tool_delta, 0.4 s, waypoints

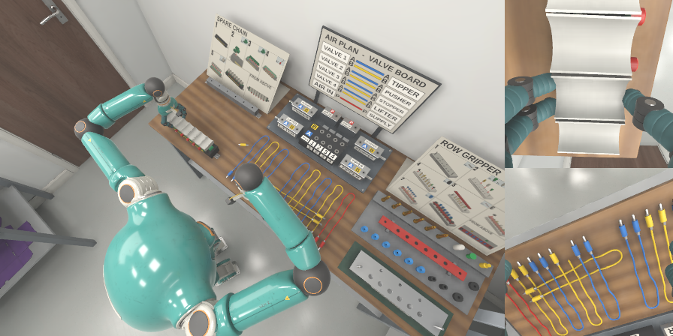R -42 817 201, 0 100 0, -51 0 86, 126, tips 0 -75 146, 12 74 147, -12 74 147. L -412 965 622, 0 100 1, -66 1 -75, 52, tips 0 36 145, 12 -33 146, -12 -33 147. Base. Camera 1905, -5 93 36, 100 6 0

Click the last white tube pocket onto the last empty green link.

R500500500 L500500502500500500486t500499500i500501500m500501500
